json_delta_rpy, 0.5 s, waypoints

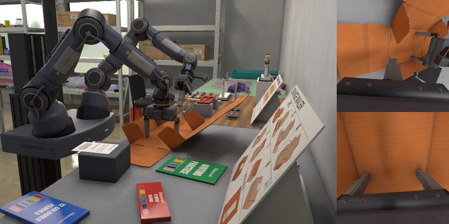R 483 -41 835, 0 0 -100, 100 -5 0, 110. L 499 164 925, -4 -59 -81, -7 -81 59, 0. Base. Camera 838 -1050 1195, -30 92 -24, 95 31 1

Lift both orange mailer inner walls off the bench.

{"right": {"position": {"x": -0.2, "y": -0.7, "z": -6.6}, "rotation": {"roll": 0.0, "pitch": 0.1, "yaw": -0.3}}, "left": {"position": {"x": 15.3, "y": 72.8, "z": -5.5}, "rotation": {"roll": 22.0, "pitch": -1.4, "yaw": -0.2}}, "base": {"forward": 0.3, "left": 0.1, "turn_left": 0.0}}
